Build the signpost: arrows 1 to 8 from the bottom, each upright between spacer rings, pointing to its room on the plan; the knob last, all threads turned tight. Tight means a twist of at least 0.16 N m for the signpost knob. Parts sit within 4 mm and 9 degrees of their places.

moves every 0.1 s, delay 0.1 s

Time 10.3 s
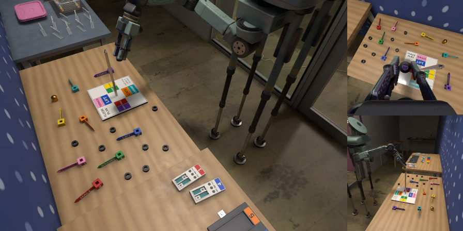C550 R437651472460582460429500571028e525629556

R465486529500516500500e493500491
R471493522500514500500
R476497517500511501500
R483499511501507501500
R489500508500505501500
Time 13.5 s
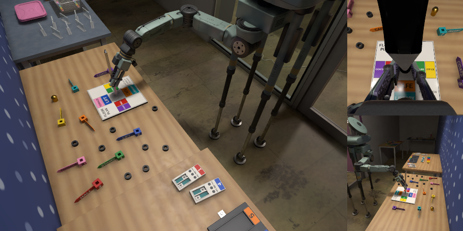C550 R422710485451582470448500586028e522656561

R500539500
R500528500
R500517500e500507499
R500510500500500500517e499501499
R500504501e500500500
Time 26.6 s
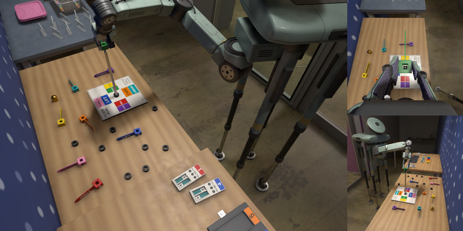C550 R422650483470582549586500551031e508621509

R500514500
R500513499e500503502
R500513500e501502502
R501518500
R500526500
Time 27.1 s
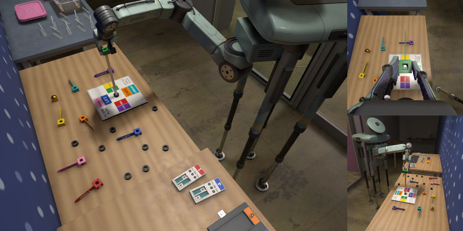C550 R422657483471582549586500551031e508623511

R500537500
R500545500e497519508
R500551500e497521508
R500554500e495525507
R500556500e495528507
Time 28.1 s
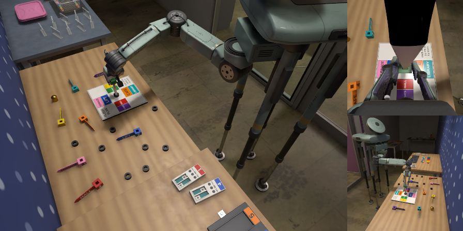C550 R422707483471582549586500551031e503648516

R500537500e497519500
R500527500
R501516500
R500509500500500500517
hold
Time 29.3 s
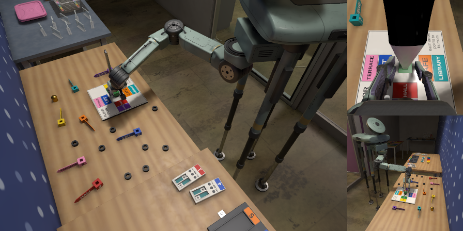C550 R422723483471582549586500551048e502655516

R505495492
R509490485
R512487481500500500497
R511487477e494491492
R509490475
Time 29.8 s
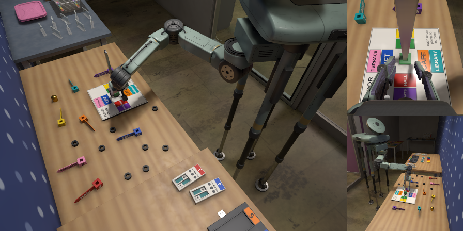C550 R426719477470582549586500551045e502654515

R504494469
R501498460
R497501452e476504466
R495501448e476502462
R494501444e475502455
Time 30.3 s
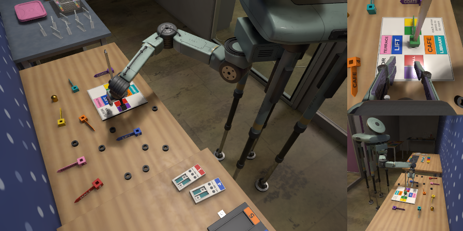C550 R426717458471582549586500551045e494654505

R495502445e478504455
R494504445e481495452
R493505445e483493448
R492505446e486501449
R493507444e489508449
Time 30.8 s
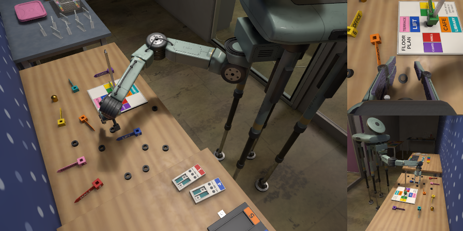C550 R423719430471582550586499551045e482653481

R492508446e492509448
R493508447
R493508456
R495507464
R496506475
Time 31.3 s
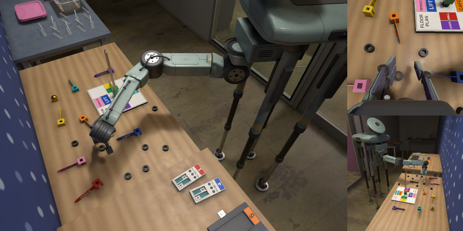C550 R418723403471582550586499551045e478659451

R497504483
R498503493
R499502497
R499501499
hold
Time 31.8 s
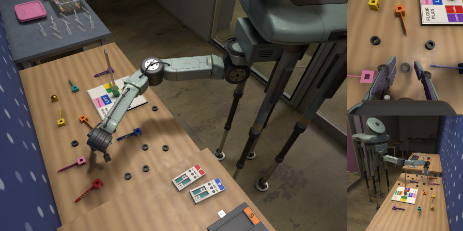C550 R417724398471582549586500551045e478660446

hold
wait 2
R500504501
R501508501e500501502
R501513501e500502500
R501514501500500500476
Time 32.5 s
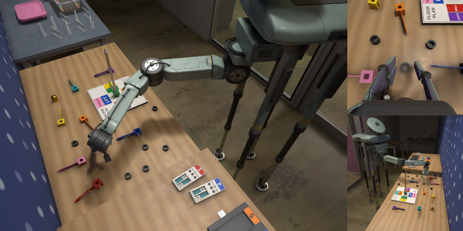C550 R418726398471582549586500551045e478661446

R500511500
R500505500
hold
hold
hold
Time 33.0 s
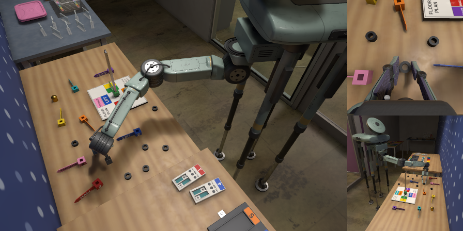C550 R418730398471582549586500551030e479662446

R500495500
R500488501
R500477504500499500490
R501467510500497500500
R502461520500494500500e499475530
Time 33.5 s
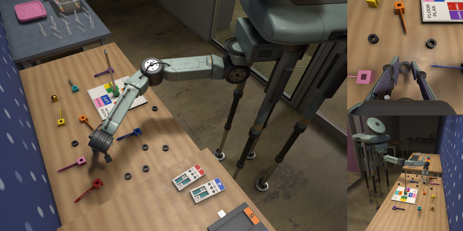C550 R418726399470582549585500552029e478660447

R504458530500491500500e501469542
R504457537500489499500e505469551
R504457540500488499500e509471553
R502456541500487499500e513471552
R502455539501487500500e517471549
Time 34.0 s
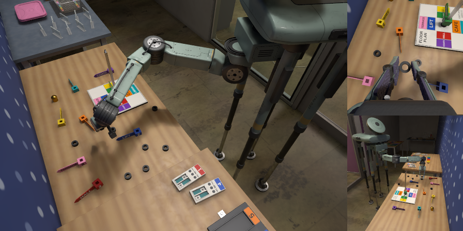C550 R420702415461582542574500567029e482643474

R501453538501487500500e520472546
R500453537500487500500e522475543
R499453537500487499500e525477542
R499454536500487500500e526480538
R499454537501486500500e528482538
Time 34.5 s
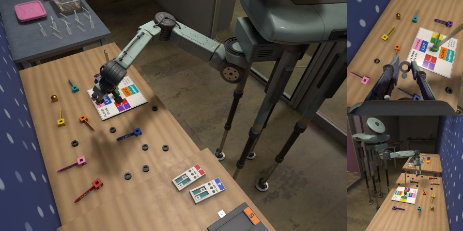C550 R421681433453582533558500581029e491633492

R499455538500485500500e529486537
R499457542500484500500e531491538
R500461544500484500500e532497537
R500466547500483500500e533502537
R501472549500483500500e533507535
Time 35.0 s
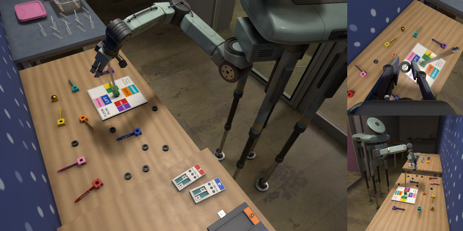C550 R421659453446582519534500594029e507627512

R502478550500483500500e531511532
R502484548501484500500e528514528
R502490540501487500500e522514522
R501495533500490500500e516513516
R501499523500493500500e511510511
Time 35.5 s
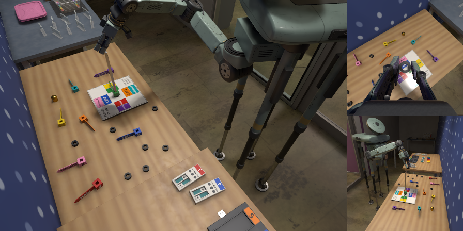C550 R422648477443582504507500600029e522632527

R500501515500495500500
R500501508
R499501504500499500500
hold
R499501500
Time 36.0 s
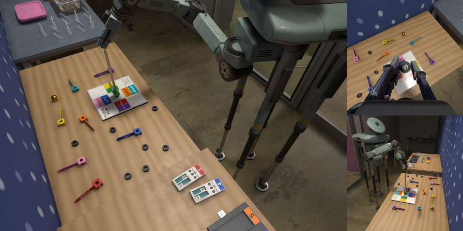C550 R422648484443582499499500600029e526636531

R500501500
hold
hold
hold
R500504500
R501509500
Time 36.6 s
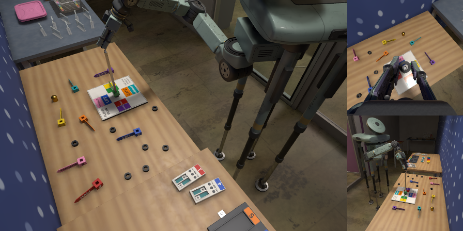C550 R422648484443582499498500600029e526636531

R501513500
R500514500
R500514500
R500513500
R500513500e503505503
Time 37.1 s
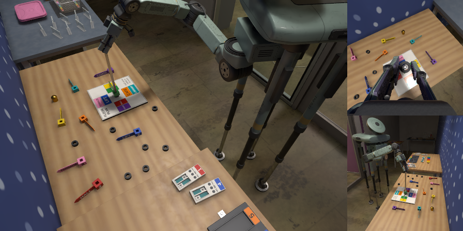C550 R422654484443582499499500600029e526639532

R500516500e503505503
R500523500e503510504
R501531500e503515505
R500543500e505521507
R500550500
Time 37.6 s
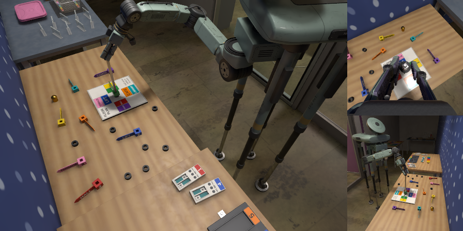C550 R422666484443582499499500600029e528644534

R500556500
R500558500e504531505
R500558500e506530505
R500556500
R501554500e505529502
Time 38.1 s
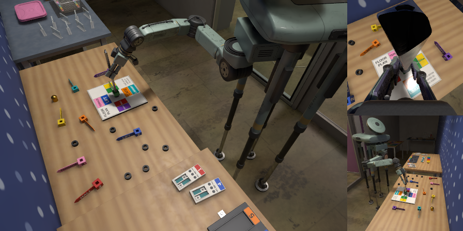C550 R422698484443582499498500600029e530662537

R501551500e505527501
R501540500e502520499
R500531500e503515500
R500518500e502509500
R500510501501500500516
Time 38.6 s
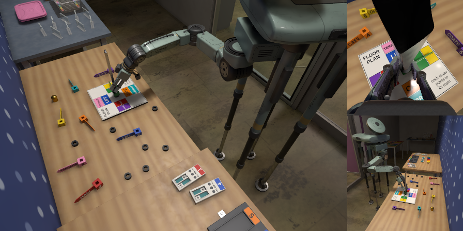C550 R422716484443582499498500600029e532671537

R500504500
hold
hold
hold
hold
R505497500
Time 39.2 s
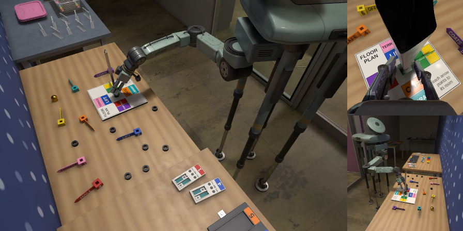C550 R422718484443582500498499600045e532673537

R510494500
R518490501
R524487501499500500503
R524487498499499500500
R520491493500498500500e510493504
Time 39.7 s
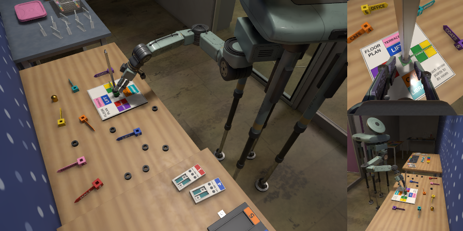C550 R430714484442582499498500600046e537672539

R519496482500496499500e504494502
R520500470500494499500e500497501
R521502459500491500500e493501497
R522504451500490500500e487502495
R523507446500489500500e482505492
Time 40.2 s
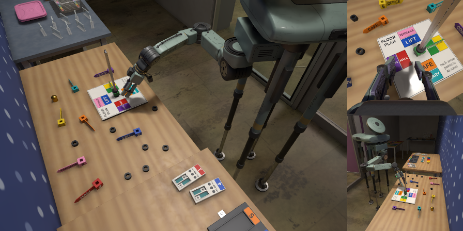C550 R442713468443582492486500599048e537670539

R522509445500489500500e478505490
R520510445500489499500
R520510445500489499500
R520510445500489500500
R519511447500490500500e469507480
